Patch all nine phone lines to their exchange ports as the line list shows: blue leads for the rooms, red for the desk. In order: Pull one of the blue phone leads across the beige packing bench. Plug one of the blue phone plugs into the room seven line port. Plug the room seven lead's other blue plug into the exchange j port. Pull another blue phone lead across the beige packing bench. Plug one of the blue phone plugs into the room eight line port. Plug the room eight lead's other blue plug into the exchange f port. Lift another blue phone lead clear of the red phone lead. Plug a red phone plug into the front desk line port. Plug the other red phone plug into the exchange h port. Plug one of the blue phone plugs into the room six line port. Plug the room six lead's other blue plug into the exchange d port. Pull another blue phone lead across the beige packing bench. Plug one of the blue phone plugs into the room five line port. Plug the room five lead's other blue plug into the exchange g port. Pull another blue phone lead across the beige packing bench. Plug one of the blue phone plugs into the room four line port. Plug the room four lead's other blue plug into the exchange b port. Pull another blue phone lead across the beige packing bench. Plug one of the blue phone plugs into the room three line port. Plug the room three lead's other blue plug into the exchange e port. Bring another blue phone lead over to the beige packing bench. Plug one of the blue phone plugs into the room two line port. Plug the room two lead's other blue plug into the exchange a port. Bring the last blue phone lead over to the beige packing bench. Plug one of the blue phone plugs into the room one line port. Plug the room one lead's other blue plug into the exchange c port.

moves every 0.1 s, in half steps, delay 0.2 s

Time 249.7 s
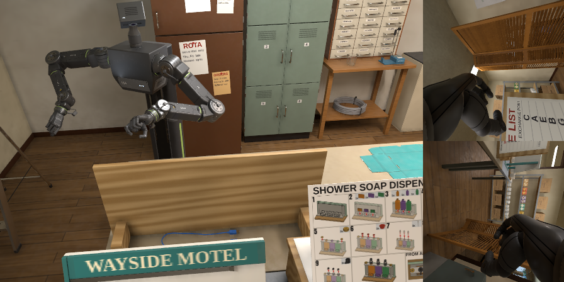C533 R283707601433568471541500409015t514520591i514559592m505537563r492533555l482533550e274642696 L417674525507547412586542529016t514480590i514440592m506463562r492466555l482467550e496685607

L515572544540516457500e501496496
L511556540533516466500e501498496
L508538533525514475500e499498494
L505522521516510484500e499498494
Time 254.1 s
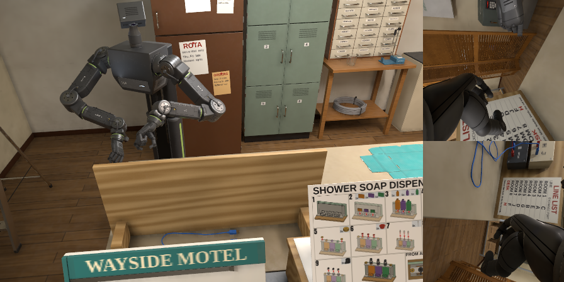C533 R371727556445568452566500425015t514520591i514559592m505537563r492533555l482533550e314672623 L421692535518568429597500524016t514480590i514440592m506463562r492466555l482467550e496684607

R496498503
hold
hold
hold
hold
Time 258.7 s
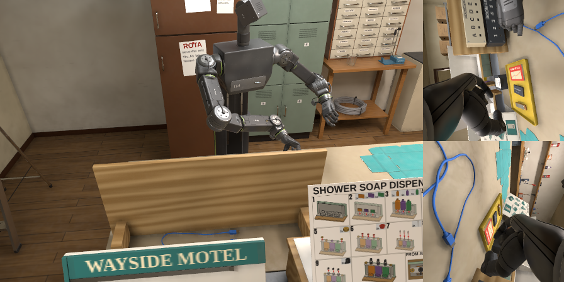C533 R589728554494568427600500492015t514520591i514559592m505537563r492533555l482533550e501672563 L640692574562568461553500585016t514480590i514440592m506463562r492466555l482467550e644684678

R494568503500498500500
R494570501
R496558503e506522517
R496540503
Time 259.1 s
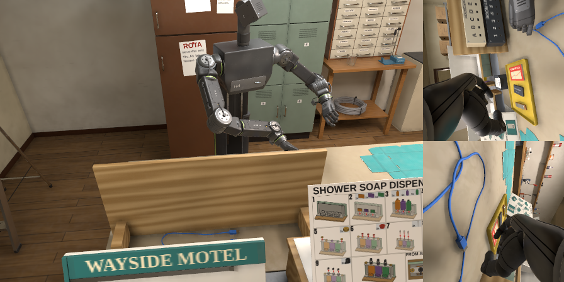C533 R589739554495568427600500493015t514520591i514559592m505537563r492533555l482533550e502678567 L640692574562568461553500585016t514480590i514440592m506463562r492466555l482467550e644684678

hold
R498508502
hold
hold
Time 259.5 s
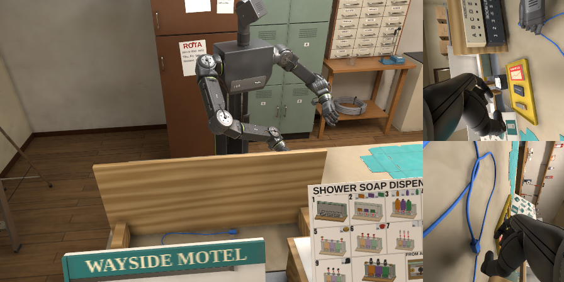C533 R588744555495568427600500493015t514520591i514559592m505537563r492533555l482533550e502680568 L641692574562568461553500585016t514480590i514440592m506463562r492466555l482467550e644684678

hold
R497508496500498498500
R495520491500496498500
R494538487500494498500
R496546487502494500500
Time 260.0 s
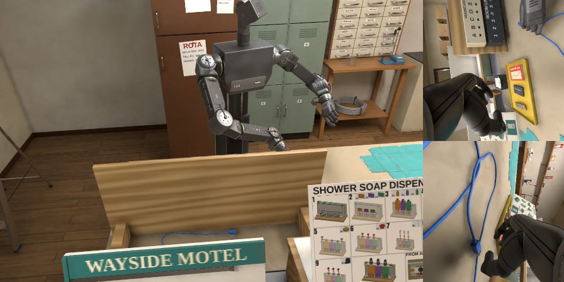C533 R588745554496568427600500494015t514520591i514559592m505537563r492533555l482533550e502680569 L641692574562568461553500585016t514480590i514440592m506463562r492466555l482467550e644684678

R495540491
R496528498500496500500
hold
R498504500
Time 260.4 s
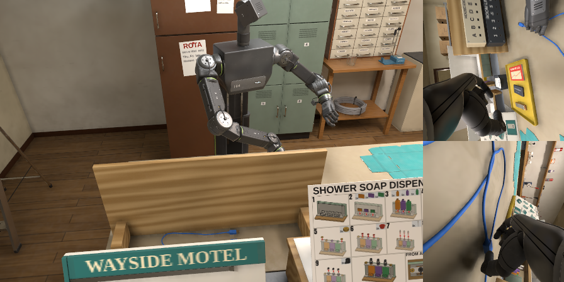C533 R588752552497569427600500497015t514520591i514559592m505537563r492533555l482533550e502683571 L640692574562568461553500585016t514480590i514440592m506463562r492466555l482467550e644684678

R498500500
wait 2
Rt500505500i500495500
hold
Ri500495500
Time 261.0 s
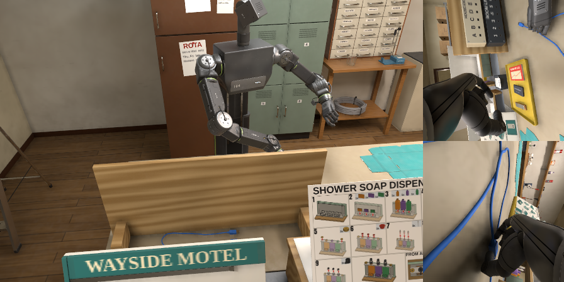C533 R588753552498568427600500498015t514520590i514559592m505537563r492533555l482533550e502683571 L640692574562568461553500585016t514480590i514440592m506463562r492466555l482467550e644684678

Ri501495500
Ri501495500
Rt501501500i501495500
Rt500502500i500495500
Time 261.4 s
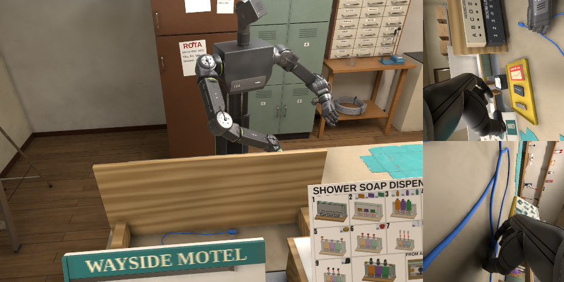C533 R588753552498568427600500498007t514525590i515553592m506537563r492533555l482533550e502683571 L641692574562568461553500585016t514480590i514440592m506463562r492466555l482467550e644684678

Rt500503500
Rt501503498i501496498m500500499
Rt502512494i503489493m500500497r500500498l501500498
Rt502519489i504482487
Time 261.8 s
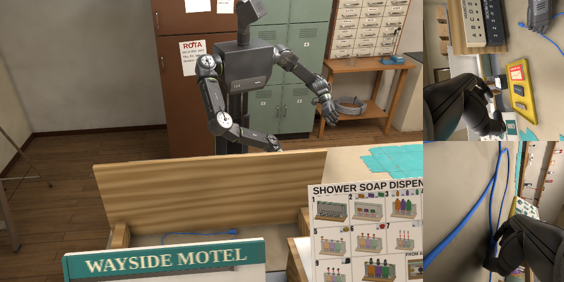C533 R588753552499568427600500498005t514526591i515550592m506537563r492533555l482533550e502683571 L640692575562568461553500585016t514480590i514440592m506463562r492466555l482467550e644684678

Rt502520488i503481486m500500497r500500497
Rt503521488i502480486m500500497l501500498
Ri503480486r500500498
Rm500500497r500500498l500500498
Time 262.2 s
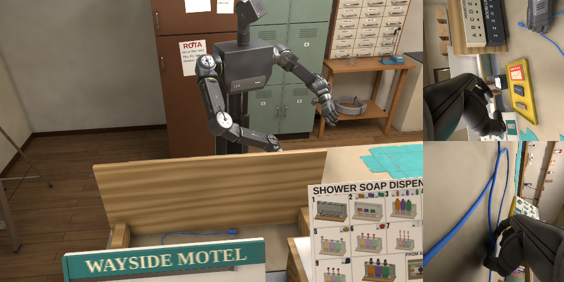C533 R588753552499568427600500498004t514527590i516550591m506537559r492533553l483533548e502683571 L640692574562568461553500585016t514480590i514440592m506463562r492466555l482467550e644684678

Rt503520488i504481487r500500498l500500498
Rt503518489i504482488m500500497r500500498
Rt503517490i504483489r500500498l500500498
Ri503484490m500500498r500501498
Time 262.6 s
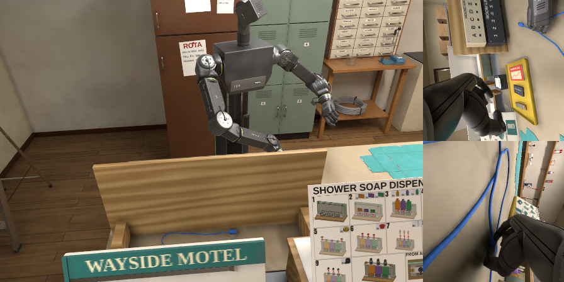C533 R588753552498568427600500498004t514527590i515550592m506537556r492533550l483533545e502683571 L640692574562568461553500585016t514480590i514440592m506463562r492466555l482467550e644684678

Rt502516491m500501498l500501499
Rt502515492i503485491l500501499
Rr499501499
Rt502514492l500501499
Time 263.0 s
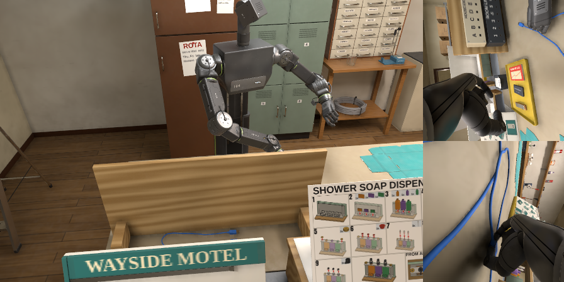C533 R588753552498568427600500498004t515527590i516549592m506538553r492534548l482534544e502683571 L640692574562568461553500585016t514480590i514440592m506463562r492466555l482467550e644684678

R498496502
R498486502t502514493r500501499
R492468499t501513493i502487492e492480483
R479442493t501508496i501490495r500501499l500501499e474466468 L498498502
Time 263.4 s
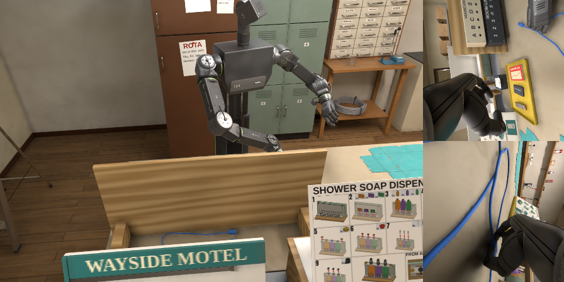C533 R588753552498569427600500498004t515527590i516550592m506538553r491535548l482535543e502683571 L641692574562568461553500585016t514480590i514440592m506463562r492466555l482467550e644684678

R451432486t501506497i501493496r500501499e447456459
R411442471500498500500t501507497i501492496e411454458
R378460460500496500500t501509496i502490495e379454467
R357474454500496500500t501512494i502488493e364454479
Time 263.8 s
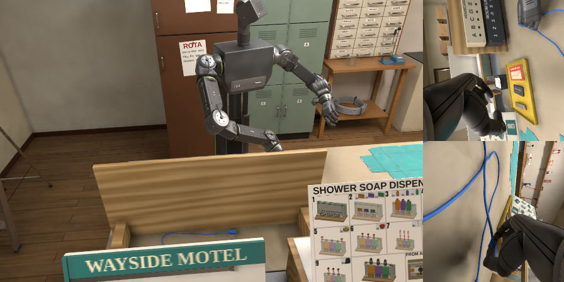C533 R581743550499568427600500498004t515527590i516549592m506538553r492536546l482536542e494677564 L641692574562568461553500585016t514480590i514440592m506463562r492466555l482467550e644684678

R349482453500496500500t501513493i502487492e358452492
R349482451500496500500t502515493i503486491e358450504
R349484451500496500500t502515492i502485490e361448517
R349484451500496500500e365448529
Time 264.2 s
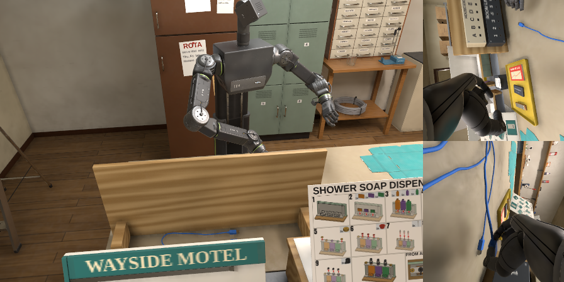C533 R556739541501569427600499501004t514527590i516549592m506538553r492536546l482536542e470668562 L640692574562568461553500585016t514480590i514440592m506463562r492466555l482467550e644684678

R349484453500496500500e372448540
R351484451500496500500i502486491e383450550
R362486446500496500500t503519489i503482487l500500501e401458552
R389490434500496502500t503521488i503481486e432470540
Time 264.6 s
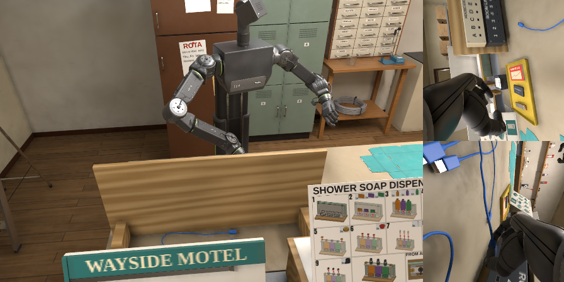C533 R531736532503568427600499504004t515527590i516549592m506538553r492536546l482536542e447660568 L640692574562568461553500585016t514480590i514440592m506463562r492466555l482467550e644684678

R423496422t502519490i503482488e469488520
R460500416t501515493i503486492m500500499l500500499
R486504416t501511495i502489494
R500504421t501513493i502487492
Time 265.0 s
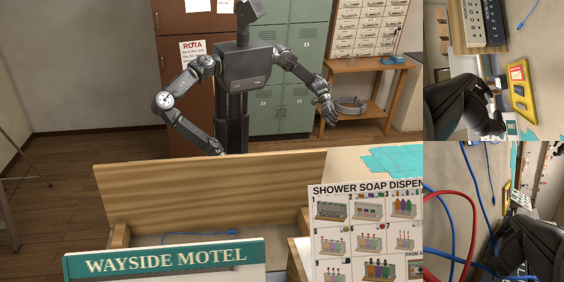C533 R515735520504569427600500506004t514527590i516549592m506538553r492536546l481536543e439656573 L640692574562568461553500585016t514480590i514440592m506463562r492466555l482467550e644684678

R503504430t502516492i503484491l501500500
R503502448t502518490i502483488m500500501
R502502468t503520489i503481487
R500500486i504481486
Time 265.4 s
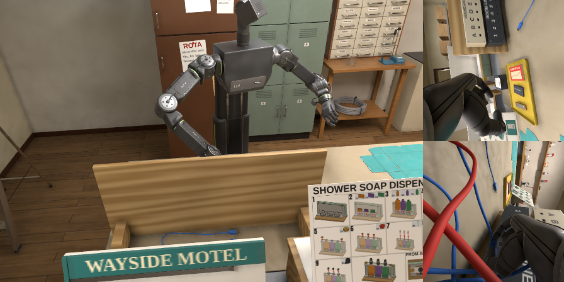C533 R516736507504569427600500506004t514527590i516549592m506538552r492536546l482536542e443659570 L640692574562568461553500585016t514480590i514440592m506463562r492466555l482467550e644684678

Rt503516492i503485490m500500499
R500498500t502512494i502488493
hold
hold
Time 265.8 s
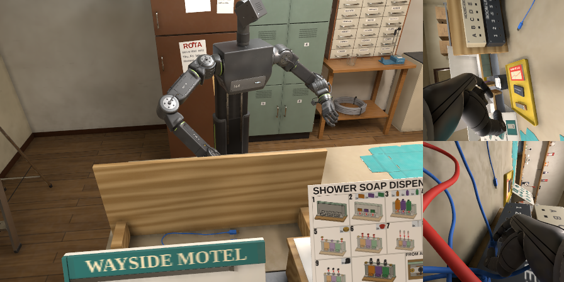C533 R516736505504568427600500505004t514527591i516549592m506538552r492536546l482536542e444659570 L640692574562568461553500585016t514480590i514440592m506463562r492466555l482467550e644684678

hold
hold
R502498502
hold
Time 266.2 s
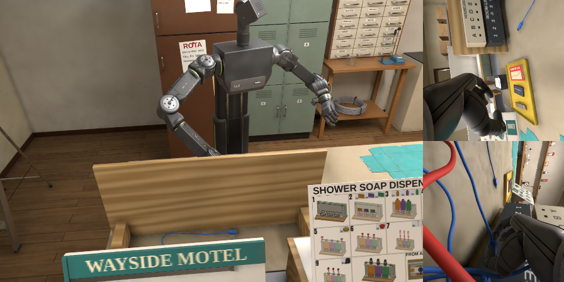C533 R516736505504568427600500505004t514527591i518549593m506538552r492536546l482536542e444659570 L640692574562568461553500585016t514480590i514440592m506463562r492466555l482467550e644684678

hold
hold
hold
hold
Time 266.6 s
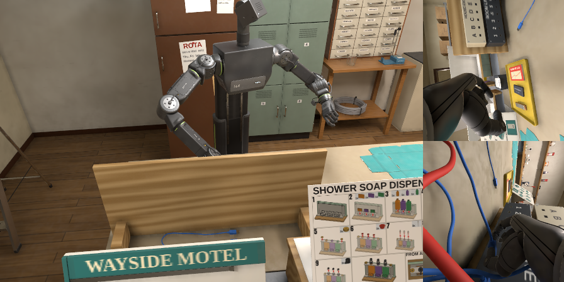C533 R516736505504568427600500505004t514527591i518549592m506538552r492536546l482536542e445659570 L640692574562568461553500585016t514480590i514440592m506463562r492466555l482467550e644684678

R502496500501504490500
R502496500504508480500
R498496500505512474500
R496496499505512474500
R496496499502510482500t502514493i500486491m500500501
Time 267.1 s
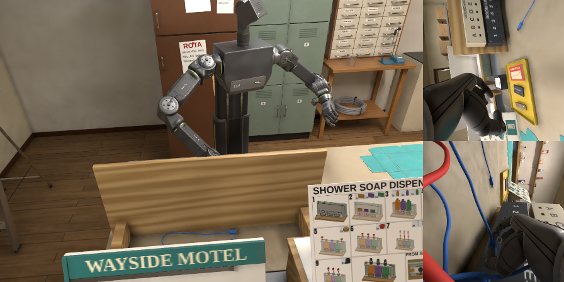C533 R517736505507570429600491502004t514527591i518549592m506538552r492536546l482536542e443664573 L640692574562568461553500585016t514480590i514440592m506463562r492466555l482467550e644684678

Rt502513494i500487492
Rt502512494i500488493
hold
hold
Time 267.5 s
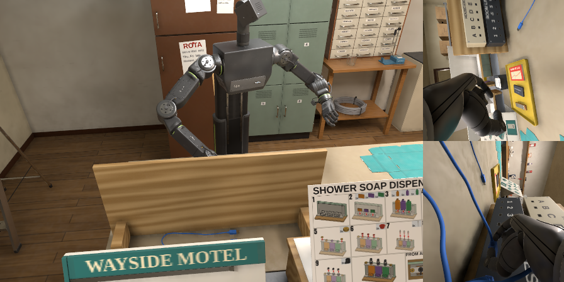C533 R516736504509570429599484497004t514526591i515549592m506538552r492536546l482536542e442669577 L640692574562568461553500585016t514480590i514440592m506463562r492466555l482467550e644684678

R500498502
hold
hold
hold
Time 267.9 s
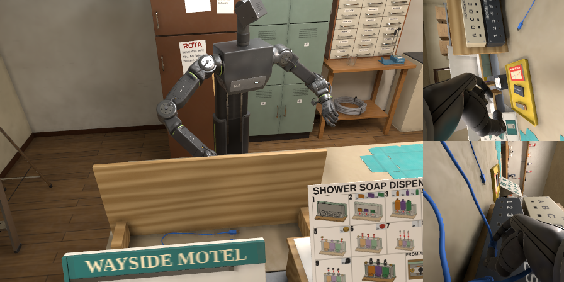C533 R516736504510570429599484497004t514526591i515549592m506538553r492536546l482536542e442669577 L640692574562568461553500585016t514480590i514440592m506463562r492466555l482467550e644684678

hold
R500500500501496504500
R500500500503490506500
R500500500503486510500
R498500500503486510500
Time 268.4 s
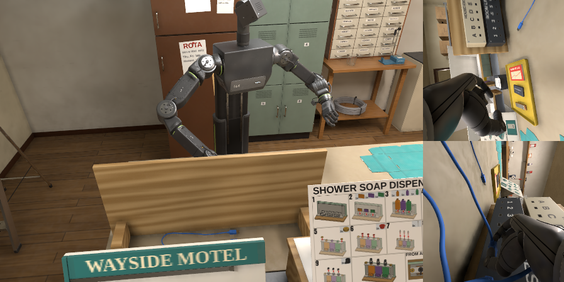C533 R517736504510570430599485499004t514526591i515548592m506538553r492536546l482536542e442668576 L640692574562568461553500585016t514480590i514440592m506463562r492466555l482467550e644684678

R498498498t502513494
R499498496501496504500
R499498494
R499498494
